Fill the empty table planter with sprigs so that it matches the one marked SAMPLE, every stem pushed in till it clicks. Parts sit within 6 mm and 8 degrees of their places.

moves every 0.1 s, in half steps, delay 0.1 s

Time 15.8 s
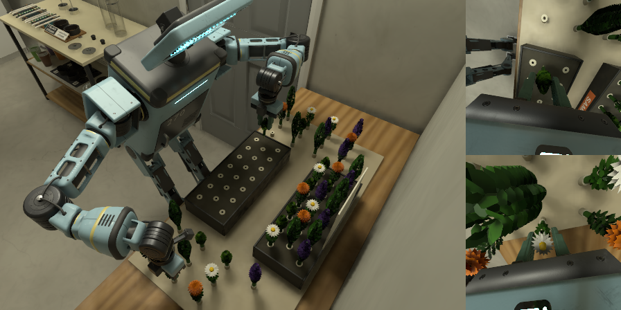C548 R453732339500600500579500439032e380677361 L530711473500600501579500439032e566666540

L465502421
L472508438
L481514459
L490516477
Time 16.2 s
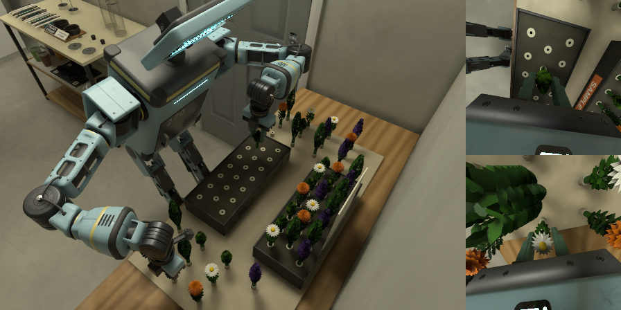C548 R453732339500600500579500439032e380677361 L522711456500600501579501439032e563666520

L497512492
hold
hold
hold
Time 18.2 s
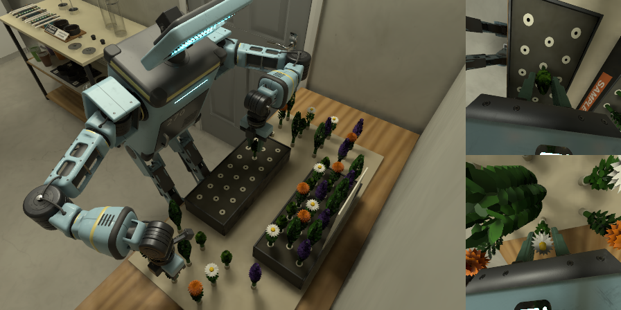C548 R453732339500600500579500439032e380677361 L521719453500600500579500439032e562671517

L500520500
L500514500
hold
L499514498500500500497
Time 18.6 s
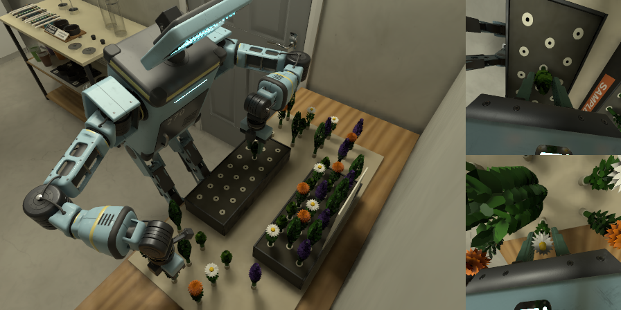C548 R453732339500600500579500439032e380677361 L521721453500600500579500439036e562672518

hold
hold
L500514497500500500506
hold
L499514498500500500506
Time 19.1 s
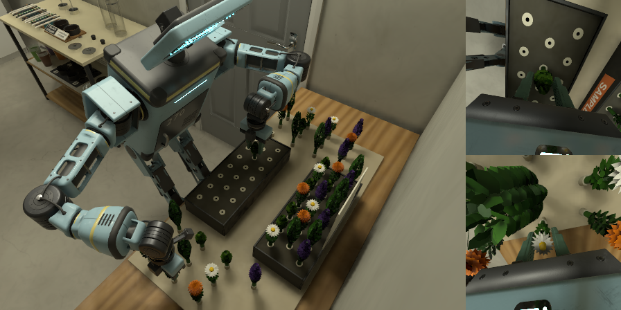C548 R453732339500600500579500439032e380677361 L521721453500600500579500439040e562672518

hold
L499514498500500500511
R499490498 L500512497
R499476498 L502496499500500500500
R500458500 L500490500
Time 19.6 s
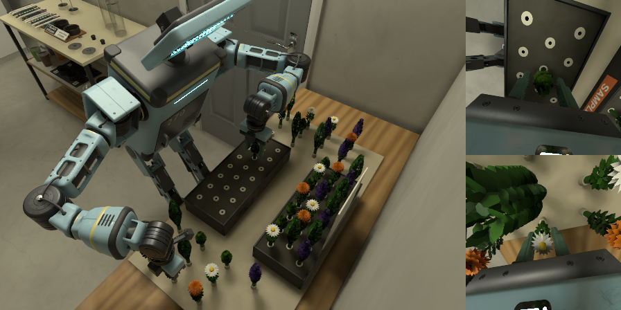C548 R453732338500600500579500439032e380677361 L521723453500600500579500439051e562673517

R500444503 L500490500
R494428512 L500488500
R489418529 L501484502
R487416553 L510472513e504478512
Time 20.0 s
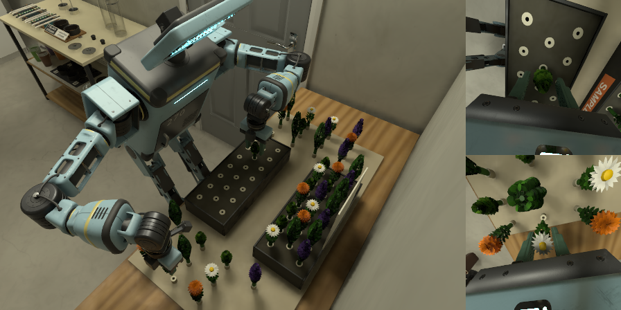C548 R452720339500600500579500439032e379674361 L521721453500600500579500439051e562672517

R488422573 L521460527
R503438586e502482499 L535458552
R520454595 L546460573
R541472599 L550472591
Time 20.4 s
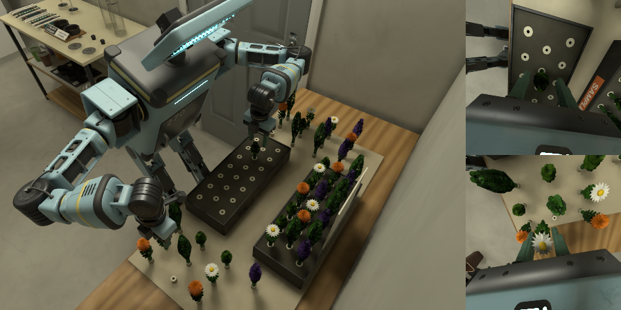C548 R451703353500600499579499439032e377670362 L525714459500600500579500439051e564667524

R556486599 L547484597501500502509
R566496596 L544486600
R570504590e592494485 L541484600
R573508588e595482490 L544484600
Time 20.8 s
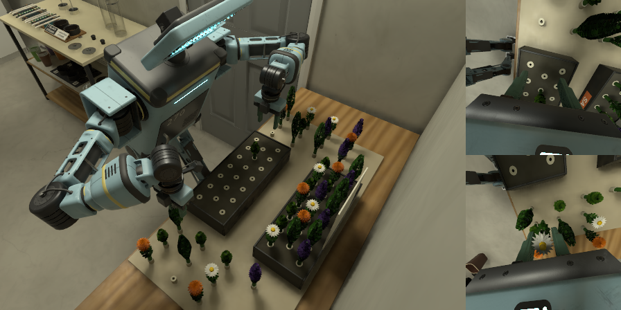C548 R462699374500600499579500439032e391671358 L535709479500600500579500439060e565666549

R574510587e598472496 L547490597
R573518588e604482504 L548508595
R570520588e603498509 L548528589
R567520590e607502518 L547550577500500500500
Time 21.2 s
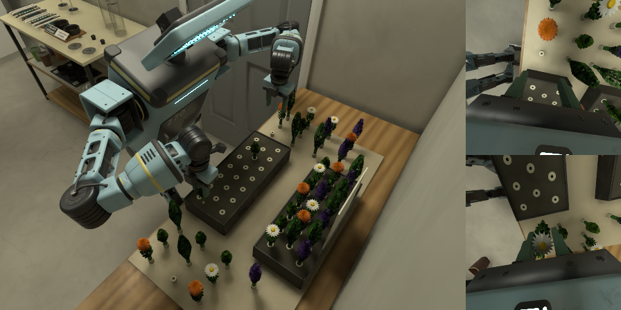C548 R477702393500600500579500439032e412666357 L545707500500600500579500439060e558667574

R565518591 L540566562
R565514591 L529572544
R564516590 L518570527
R557518580 L507554512
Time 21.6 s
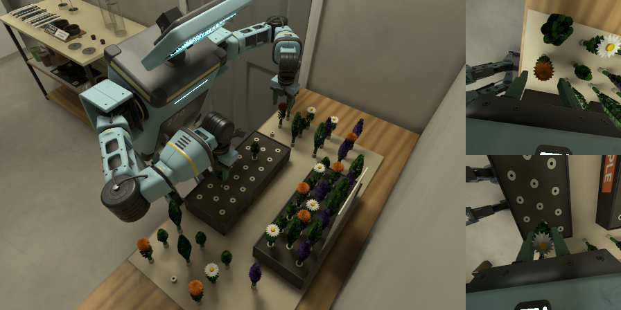C548 R492706413500600500579500439032e436667362 L553720514500600500579500439060e549670590

R547522567 L502536503
R531522544 L500518500
R518520524
R507514510
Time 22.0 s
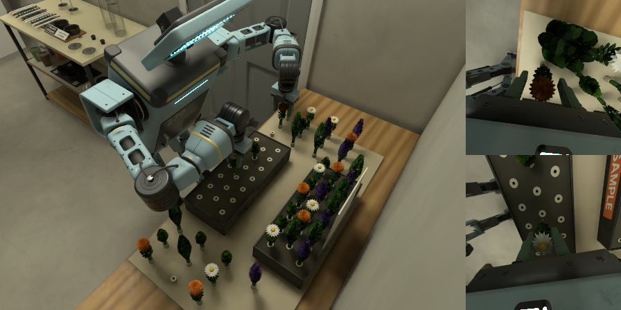C548 R502710427500600500579500439033e451669371 L554729515500600500579500439060e548672592

hold
R500500500500500500497
hold
hold
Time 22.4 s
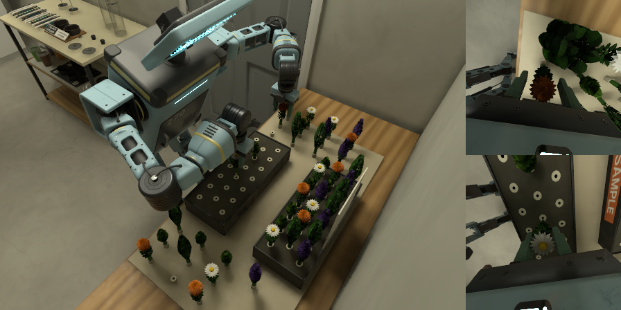C548 R503712428500600501579500439038e453670371 L554729515500600500579500439060e548671592

R500500500499500498497
hold
R500500500500500500500
hold
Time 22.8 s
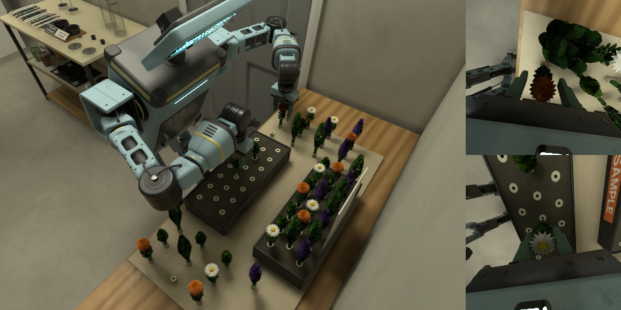C548 R503712429501600500579500439040e453670371 L554729515500600500579500439060e548671592

R500500500500500500506
R500502500500500500507 L500500500500500500470
R500508500 L502500499
R501516502 L503500498
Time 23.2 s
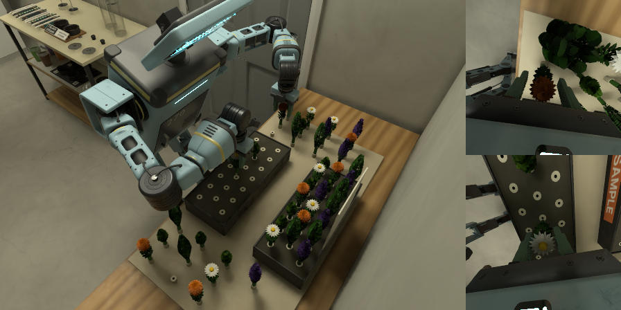C548 R503712429500600500579500439040e453670371 L554729515500600500579500439052e548671592

R498520501
R497520500 L502500499
R499516498
R500510500
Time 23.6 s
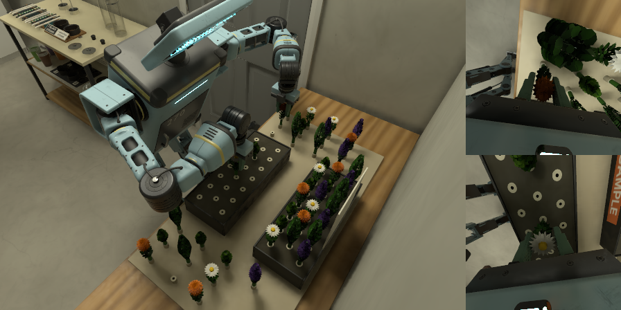C548 R503716429500600500579500439041e452672371 L555729515500600500579500439033e548672592

hold
R500502500
hold
hold
R500510500 L502488499
